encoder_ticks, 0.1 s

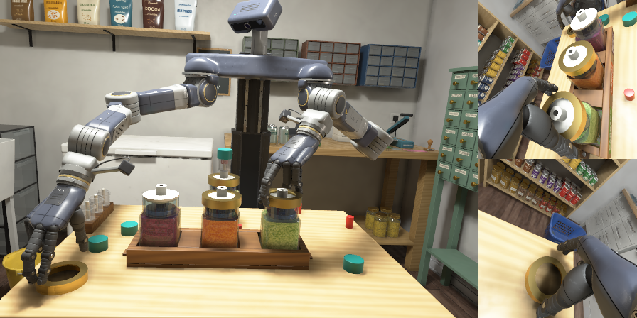R joints 41 79 -94 39 74 -43 20, 700 -418 866, 0 0 -100, 97 -26 0, 96, tips 15 -12 123, 24 106 124, 6 107 125, -10 40 66, -21 39 59. L joints 20 69 -62 75 65 -72 -8, 583 13 971, 0 0 -100, -61 79 0, 96, tips 15 12 123, 24 -106 124, 6 -106 126, -10 -41 62, -21 -40 56. Torso joints 570. Base. Camera 1277 -132 1187, -98 6 -19, 5 100 5
2517,2943,976,2497,2887,1558,2278,96,15,-12,123,24,106,124,6,107,125,-10,40,66,-21,39,59,2275,2829,1345,2898,2792,1223,1952,96,15,12,123,24,-106,124,6,-106,126,-10,-41,62,-21,-40,56,570,0,0,2048

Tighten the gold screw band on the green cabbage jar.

2515,2942,977,2495,2888,1559,2276,96,15,-12,123,24,106,124,6,107,125,-10,40,66,-21,39,59,2259,2821,1313,2980,2587,1181,2326,96,16,12,123,24,-106,124,6,-106,125,-10,-41,64,-21,-40,58,570,0,0,2048
